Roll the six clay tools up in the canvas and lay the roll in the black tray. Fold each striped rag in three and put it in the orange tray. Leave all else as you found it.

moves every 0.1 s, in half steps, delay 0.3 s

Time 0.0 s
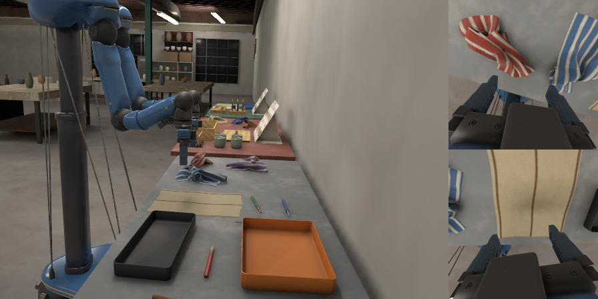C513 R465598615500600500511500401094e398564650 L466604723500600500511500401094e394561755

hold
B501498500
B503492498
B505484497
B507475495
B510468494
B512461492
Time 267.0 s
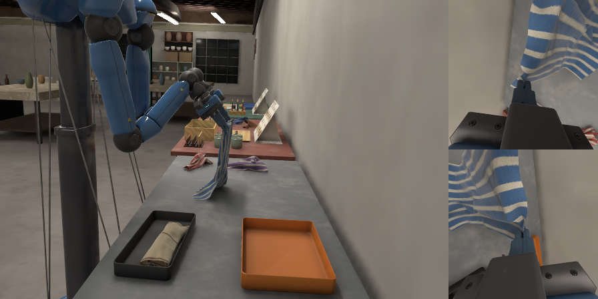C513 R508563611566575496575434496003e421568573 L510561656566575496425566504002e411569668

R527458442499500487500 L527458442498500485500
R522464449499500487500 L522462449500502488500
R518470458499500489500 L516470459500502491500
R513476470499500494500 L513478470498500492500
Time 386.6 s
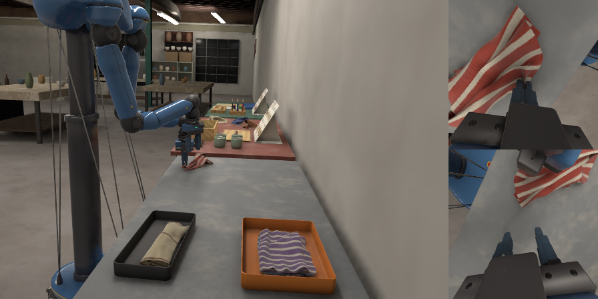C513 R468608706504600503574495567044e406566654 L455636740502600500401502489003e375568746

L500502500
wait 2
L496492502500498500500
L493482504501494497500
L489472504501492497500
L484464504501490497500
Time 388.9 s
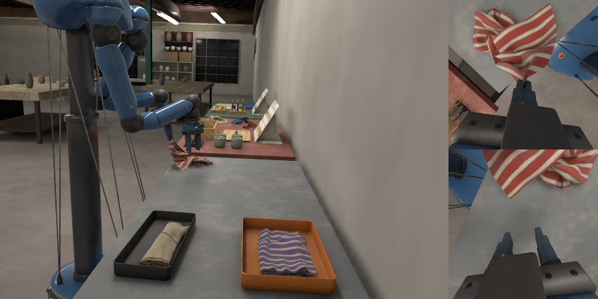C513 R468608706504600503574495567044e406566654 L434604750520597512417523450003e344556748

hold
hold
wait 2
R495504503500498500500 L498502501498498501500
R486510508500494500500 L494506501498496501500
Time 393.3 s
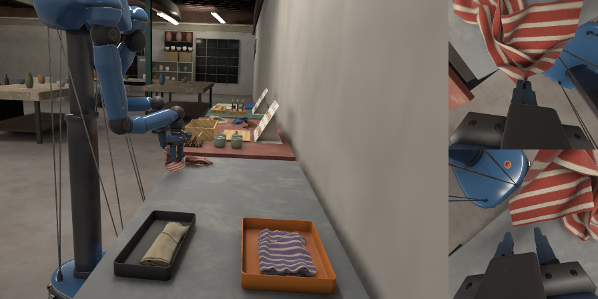C513 R447623716501600501552498586041e393569655 L426614752512598513433517428003e342555766

R503500489 B498504500
L502500495
hold
hold
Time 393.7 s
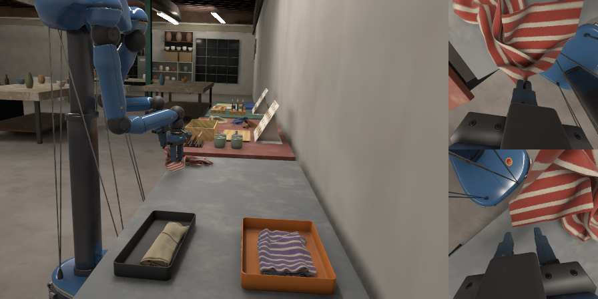C513 R447623716501600501551499586041e391569658 L426614752512599513433517428003e344557775

hold
hold
hold
hold
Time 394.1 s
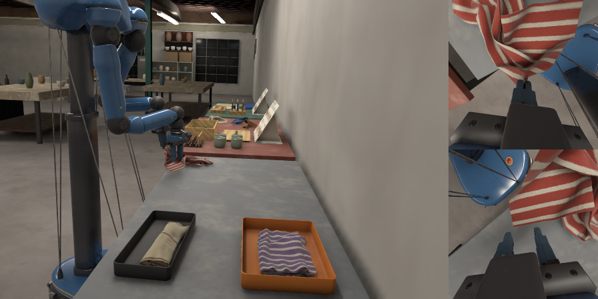C513 R447623715501600501552499586041e391569658 L426614752512599513433517428003e345557775

R496508502
R496518505500498500500
R495526507
R492530511500498500500
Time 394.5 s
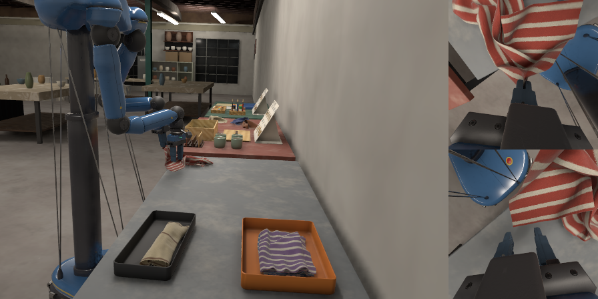C513 R447623716501600501551499586041e391569658 L426614752512599512433517428003e345557775

R492532511500498500500
R494530510500498500500
R496526505
R496522502
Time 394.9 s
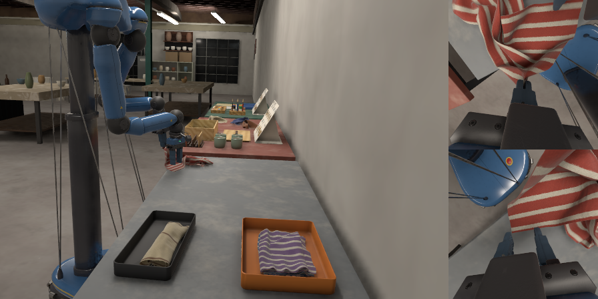C513 R446628717501600501550499586041e391569658 L426614752512599513433517428003e345557775

R498516501
R500510500
hold
hold
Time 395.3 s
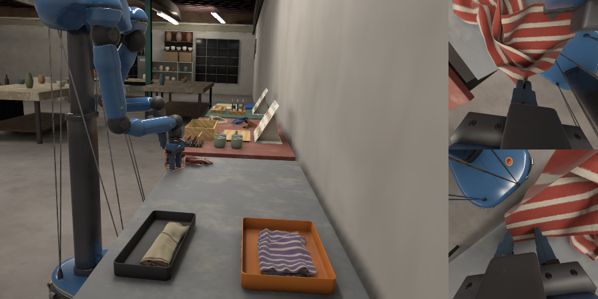C513 R445635719501600501550499587041e391569659 L426614752512599512433517428003e345557775

hold
R500502500500500500493
hold
R501502502
R501502502502500499504
hold
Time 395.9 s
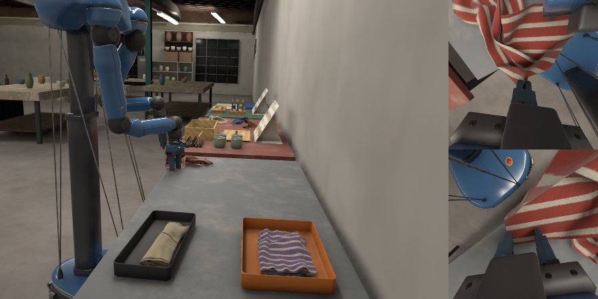C513 R445636719501600501550499587041e391569659 L426614752512599512433517428003e345557775

hold
hold
R500502500500500500496
hold
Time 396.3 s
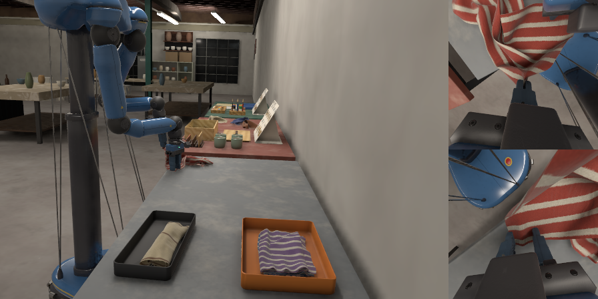C513 R445636719501600501550499587035e391569659 L426614752512599512433517428003e345557775

hold
R502502499500500500490
hold
R500502500500500500510
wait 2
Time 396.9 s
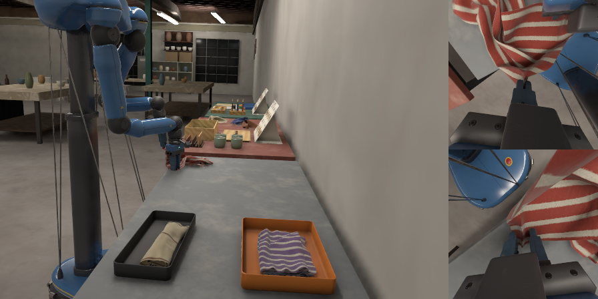C513 R445636719501600501550499587023e391569659 L426614752512599512433517428003e345557775

R500502500
hold
R500502500500500500494
hold
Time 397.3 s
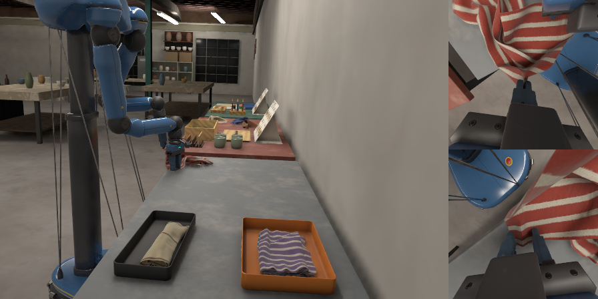C513 R445636719501600501550499587033e391569659 L426614752512599512433517428003e345557775

R500502500500500500493
R500502500500500500504
R500502500502500499490
hold
R501502502500500500497
hold
R501502502500500500505
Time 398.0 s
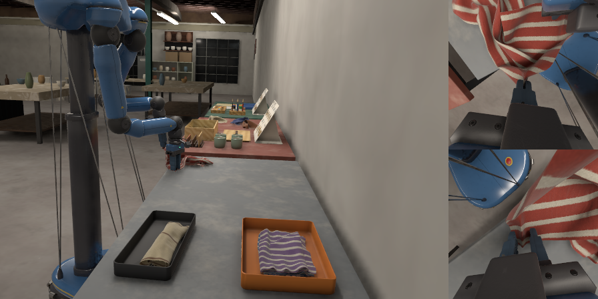C513 R445636719501600501550499587026e391569659 L426614752512599512433517428003e345557775

hold
hold
hold
R500502500500500500495
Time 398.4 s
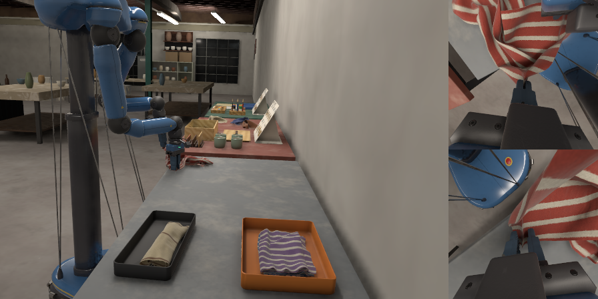C513 R445636719501600501550499587023e391569660 L426614752512599512433517428003e345557775

hold
R500502500500500500495
hold
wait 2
R500502500500500500496
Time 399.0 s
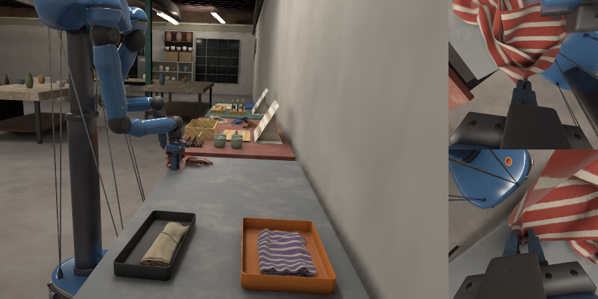C513 R445636719501600501550499587019e392569660 L426614752512599512433517428003e345557775

R501502502
hold
hold
R500502500502500499496
hold
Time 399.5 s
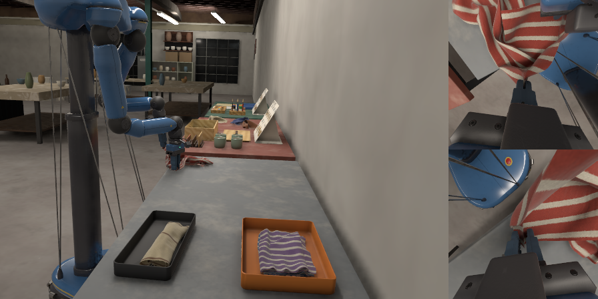C513 R445636719501600501550499587015e392569660 L426614752512599513433517428003e345557775

R500502500500500500494
R501502502500500500494
R502502504
hold
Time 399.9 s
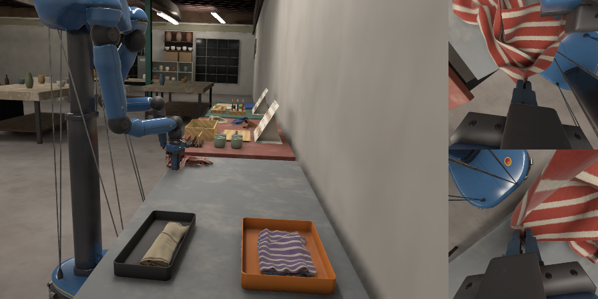C513 R445636719501600501550498587012e391569660 L426614752512599512433517428003e345557775

hold
hold
R506494499500502500500 L505496502500502500500
R512484498502506499500 L514492504502502499500
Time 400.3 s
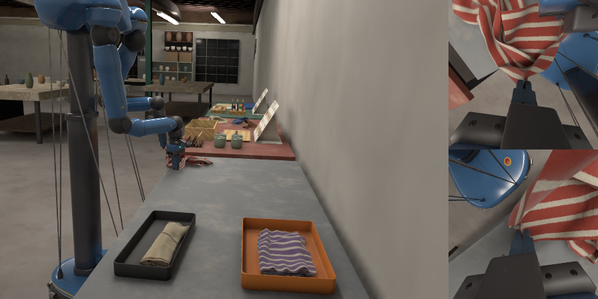C513 R445636720501600501550498587003e392569660 L426614752512599512433517428003e345557775

R520472498505510497500 L521486505504504498500
R526462497506512494500 L526482506503506496500
R534452495506514494500 L533478507503508496500
R538444495508518493500 L539474508504510495500
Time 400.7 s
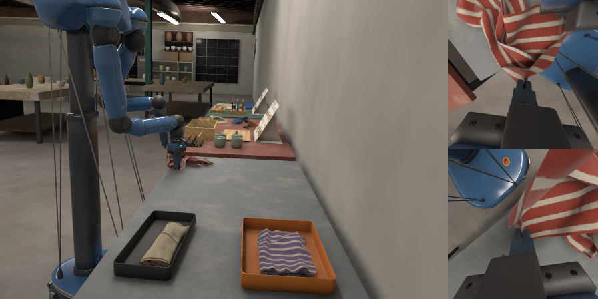C513 R447633720502600502552497585003e392569660 L428613752513598513432518429003e345557774

R543440495510520492500 L544472510504510495500
R545438494510520492500 L547470511504510495500
R546436493509520491500 L550468509505512493500
R549438489509522488500 L551466506507514492500
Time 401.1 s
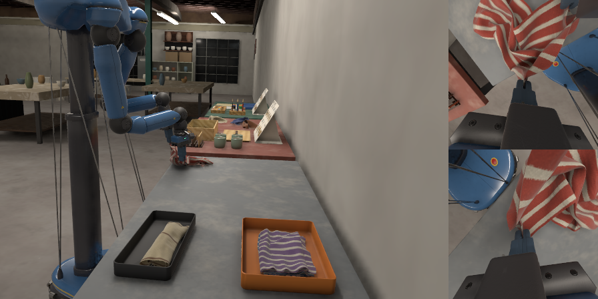C513 R455622719507599508562490578003e393569659 L435607754517598515428522434003e349560770

R550438486511522487500 L554464502508514489500
R550438486510522485500 L556462499507514487500
R552440483509522484500 L562458496508516486500
R553442480510522481500 L564456492508518486500
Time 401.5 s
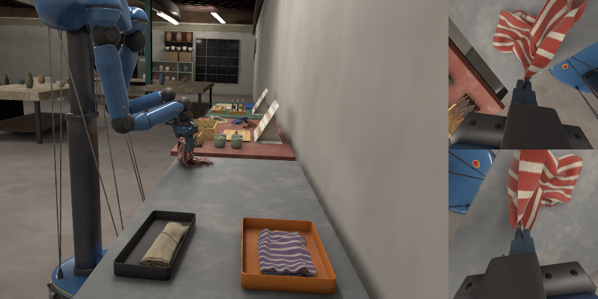C513 R466608717517598513573479565003e395568660 L447600756523596517423529442003e357564765

R553442480512522480500 L565454489509520484500
R554442477512524480500 L567452488508520482500
R554442477511524478500 L566452487508518482500
R554442477509522479500 L566452487508518482500
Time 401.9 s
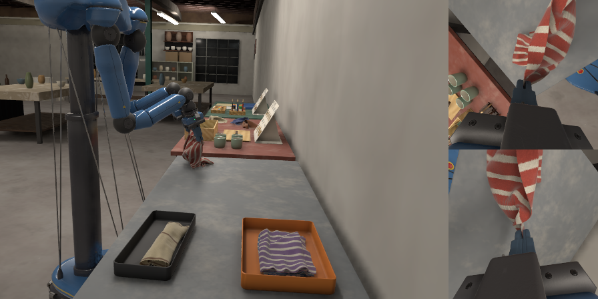C513 R477595713532593517579464550003e397568660 L461591755536592518420540455003e367567763

R553440475509520479500 L566452487508518482500
R550440475510520481500 L563450486506518483500
R546442472508520482500 L561448482506518483500
R544442471506518483500 L558446481505516484500
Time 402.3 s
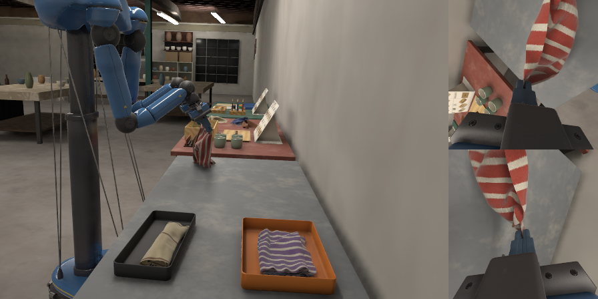C513 R489582708549585518579448533003e399568660 L475580752550584518421553469003e377569760

R539440472505514484500 L555444479503514485500
R535440469503512485500 L554442477503512485500
R534440467501512486500 L552440478504512486500
R533440468502512487500 L551440476502510487500
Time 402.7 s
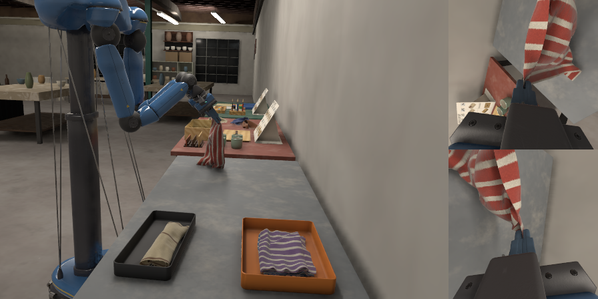C513 R499568701563577515574436518003e403567661 L489568748562577514425564482003e388570757

R533442468502512487500 L551442476502510487500
R533442468500512488500 L551442476502512487500
R533440466500510488500 L550440475501512486500
R533442464502510487500 L549442473500510488500
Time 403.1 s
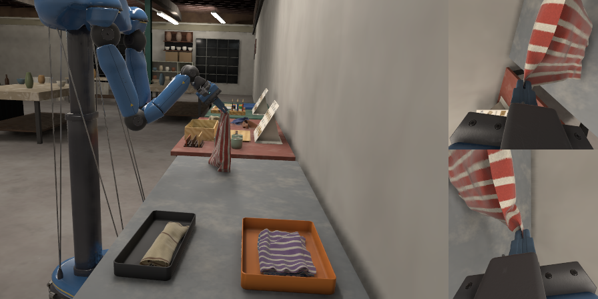C513 R507555694571569510569428510003e408565662 L501555743571570510431572489003e401569754

R532446459500510488500 L548446467501510490500
R533450452501510490500 L546450459501508490500
R532458446501508493500 L544456451501508493500
R531462440500506496500 L542462445500506496500
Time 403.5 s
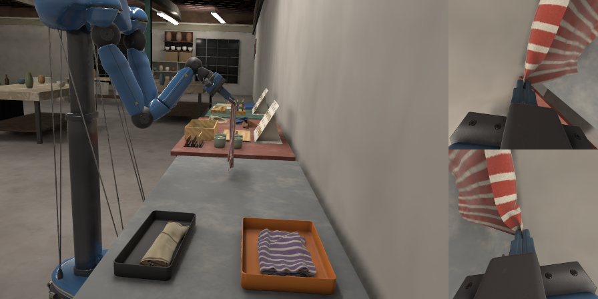C513 R515542686578563505563422504003e415563663 L512542737578563504437578496003e414566750

R530468435501506497500 L540468439500504496500
R529474433 L536472437501504497500
R529476432500504500500 L533476436500504500500
R526476431 L532476434500504500500
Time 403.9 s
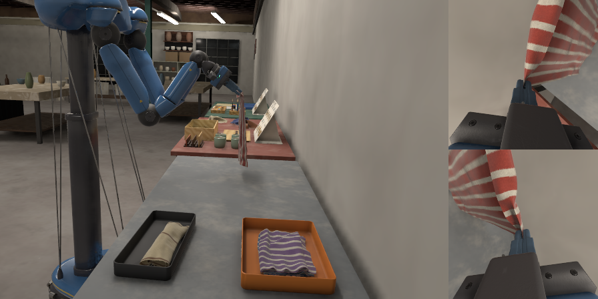C513 R522533674581559500559419500003e423559661 L522533726581559501441581499003e425561744

R526476435499504498500 L531478437499504498500
R524478441 L530480442499504498500
R521480447500502500500 L525480450500504500500
R518484454500504500500 L521482456
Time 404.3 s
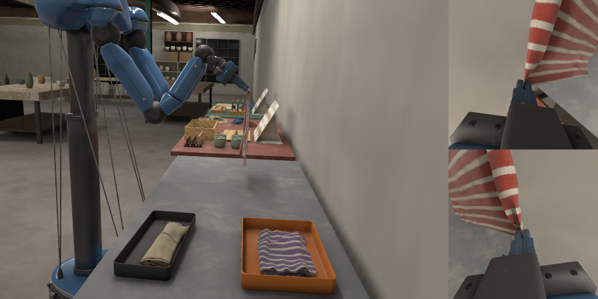C513 R528528659581559498559419499003e430556655 L530528711581559499441581501003e434554736

R515488462 L518486463
R512488468 L516488471500502500500
R508490477 L511490478
R506492485 L506494485499502498500
